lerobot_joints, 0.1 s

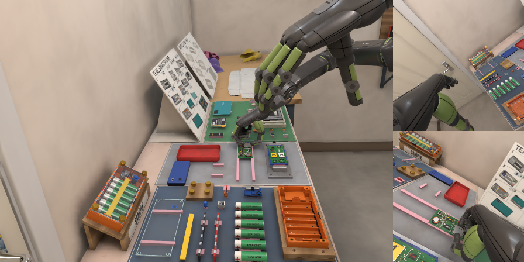R joints 62 70 -80 112 -132 44 -120, 494 -277 852, 5 20 -98, 100 0 5, 8, tips 18 30 106, 18 63 108, 7 43 70, -10 41 63, -21 39 57. L joints 126 63 -82 111 92 -97 48, 419 274 1214, 0 0 -100, -100 0 0, 96, tips 15 12 123, 21 -106 124, 4 -106 125, -13 -107 122, -28 -104 102. Torso joints 397. Base. Camera 507 700 1368, 14 -90 -42, -99 -12 -7
{"right_j1.pos": 62.0, "right_j2.pos": 69.7, "right_j3.pos": -80.0, "right_j4.pos": 111.7, "right_j5.pos": -132.4, "right_j6.pos": 43.9, "right_j7.pos": -119.9, "right_grip.pos": 8, "right_thumb_x.pos": 17.8, "right_thumb_y.pos": 30.1, "right_thumb_z.pos": 106.5, "right_index_x.pos": 17.7, "right_index_y.pos": 63.1, "right_index_z.pos": 107.6, "right_middle_x.pos": 6.5, "right_middle_y.pos": 43.4, "right_middle_z.pos": 70.4, "right_ring_x.pos": -9.5, "right_ring_y.pos": 40.9, "right_ring_z.pos": 62.8, "right_little_x.pos": -21.1, "right_little_y.pos": 39.3, "right_little_z.pos": 56.7, "left_j1.pos": 126.2, "left_j2.pos": 62.8, "left_j3.pos": -81.7, "left_j4.pos": 110.8, "left_j5.pos": 92.5, "left_j6.pos": -97.3, "left_j7.pos": 48.2, "left_grip.pos": 100, "left_thumb_x.pos": 15.1, "left_thumb_y.pos": 12.0, "left_thumb_z.pos": 123.1, "left_index_x.pos": 21.1, "left_index_y.pos": -105.7, "left_index_z.pos": 124.2, "left_middle_x.pos": 4.0, "left_middle_y.pos": -106.2, "left_middle_z.pos": 125.3, "left_ring_x.pos": -12.5, "left_ring_y.pos": -106.9, "left_ring_z.pos": 121.5, "left_little_x.pos": -28.1, "left_little_y.pos": -104.4, "left_little_z.pos": 102.2, "t1.pos": 397.5, "forward.pos": 0.0, "left.pos": 0.0, "turn_left.pos": 0.0}

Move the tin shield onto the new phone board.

{"right_j1.pos": 62.1, "right_j2.pos": 69.6, "right_j3.pos": -79.9, "right_j4.pos": 111.7, "right_j5.pos": -132.3, "right_j6.pos": 43.9, "right_j7.pos": -120.0, "right_grip.pos": 7, "right_thumb_x.pos": 17.7, "right_thumb_y.pos": 30.3, "right_thumb_z.pos": 105.8, "right_index_x.pos": 17.6, "right_index_y.pos": 61.2, "right_index_z.pos": 107.2, "right_middle_x.pos": 6.5, "right_middle_y.pos": 43.4, "right_middle_z.pos": 70.3, "right_ring_x.pos": -9.6, "right_ring_y.pos": 41.0, "right_ring_z.pos": 62.7, "right_little_x.pos": -20.9, "right_little_y.pos": 39.2, "right_little_z.pos": 56.6, "left_j1.pos": 126.3, "left_j2.pos": 62.8, "left_j3.pos": -81.7, "left_j4.pos": 110.8, "left_j5.pos": 92.5, "left_j6.pos": -97.3, "left_j7.pos": 48.2, "left_grip.pos": 100, "left_thumb_x.pos": 15.1, "left_thumb_y.pos": 12.0, "left_thumb_z.pos": 123.1, "left_index_x.pos": 21.1, "left_index_y.pos": -105.7, "left_index_z.pos": 124.2, "left_middle_x.pos": 4.0, "left_middle_y.pos": -106.2, "left_middle_z.pos": 125.3, "left_ring_x.pos": -12.5, "left_ring_y.pos": -106.9, "left_ring_z.pos": 121.5, "left_little_x.pos": -28.1, "left_little_y.pos": -104.4, "left_little_z.pos": 102.2, "t1.pos": 397.5, "forward.pos": 0.0, "left.pos": 0.0, "turn_left.pos": 0.0}
